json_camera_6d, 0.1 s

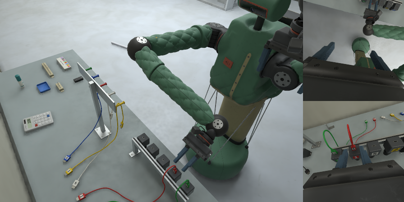R 113 247 816, -69 72 -4, -61 -56 57, 36. L 355 -66 576, -1 72 70, -59 -56 57, 110. Base. Camera 901, 1 -72 -70
{"right": {"position": [0.113, 0.247, 0.816], "rotation": [-0.389, -0.412, -0.824, -0.610, -0.555, 0.565], "gripper": 0.036}, "left": {"position": [0.355, -0.066, 0.576], "rotation": [-0.805, 0.411, -0.429, -0.594, -0.564, 0.574], "gripper": 0.110}, "base": [0.000, 0.000, 0.000]}

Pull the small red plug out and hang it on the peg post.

{"right": {"position": [0.100, 0.260, 0.816], "rotation": [-0.388, -0.414, -0.824, -0.611, -0.554, 0.566], "gripper": 0.036}, "left": {"position": [0.355, -0.066, 0.576], "rotation": [-0.805, 0.412, -0.428, -0.594, -0.564, 0.574], "gripper": 0.110}, "base": [0.000, 0.000, 0.000]}
